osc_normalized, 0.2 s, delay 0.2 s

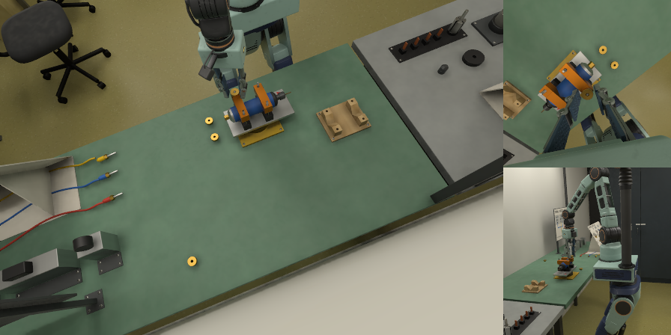R 343 -148 149, 0 0 -100, -47 -88 0, 34. Base. Camera 832 -214 789, -37 4 -93, 36 93 -11

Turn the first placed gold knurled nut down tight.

[0.000, 0.000, 0.000, 0.000, 0.000, 0.000, 1.00, 0.000, 0.000, 0.000]
